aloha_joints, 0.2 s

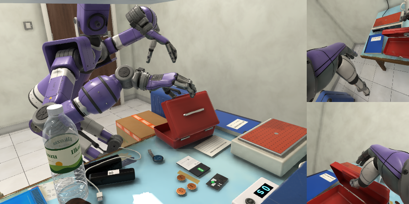R joints 43 59 3 127 19 -54 68, 588 -333 169, 69 16 -71, 70 -38 60, 53, tips 15 14 124, 21 82 126, 4 82 125, -12 83 122. L joints 148 9 -79 104 -104 102 -88, 477 -86 254, 0 0 -100, -100 0 0, 96, tips 15 12 123, 21 -106 124, 4 -106 125, -13 -107 122. Torso joints 251. Camera 590 -1083 416, -15 93 -34, 99 14 -5
[2.580, 0.157, -1.379, 1.807, -1.813, 1.775, -1.542, 1.00, 0.015, 0.012, 0.123, 0.021, -0.106, 0.124, 0.004, -0.106, 0.125, -0.013, -0.107, 0.122, 0.748, 1.022, 0.061, 2.222, 0.331, -0.935, 1.179, 0.56, 0.015, 0.014, 0.124, 0.021, 0.082, 0.126, 0.004, 0.082, 0.125, -0.012, 0.083, 0.122, 0.251]

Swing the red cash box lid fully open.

[2.579, 0.157, -1.379, 1.806, -1.812, 1.774, -1.543, 1.00, 0.015, 0.012, 0.123, 0.021, -0.106, 0.124, 0.004, -0.106, 0.125, -0.013, -0.107, 0.122, 0.963, 1.088, -0.061, 2.084, 0.525, -1.038, 1.138, 0.54, 0.014, 0.015, 0.124, 0.021, 0.082, 0.126, 0.004, 0.083, 0.125, -0.012, 0.083, 0.122, 0.251]
